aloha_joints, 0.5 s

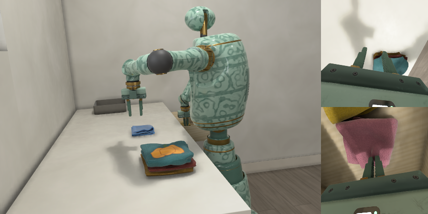R joints 55 76 -109 108 62 -48 136, 250 -415 697, -1 -1 -100, -94 -34 2, 6. L joints 107 73 -107 128 -123 99 -52, 369 316 980, 0 0 -100, -97 -23 0, 41. Torso joints 335. Base. Camera -66 1510 1282, 25 -94 -22, -97 -24 -6
[1.876, 1.280, -1.869, 2.241, -2.140, 1.735, -0.916, 0.37, 0.955, 1.324, -1.903, 1.886, 1.080, -0.835, 2.380, 0.05, 0.335, 0.000, 0.000, 0.000]

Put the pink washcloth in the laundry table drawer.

[1.876, 1.280, -1.869, 2.241, -2.140, 1.735, -0.916, 0.37, 0.960, 1.422, -1.891, 1.938, 1.115, -0.829, 2.381, 0.22, 0.335, 0.000, 0.000, 0.000]
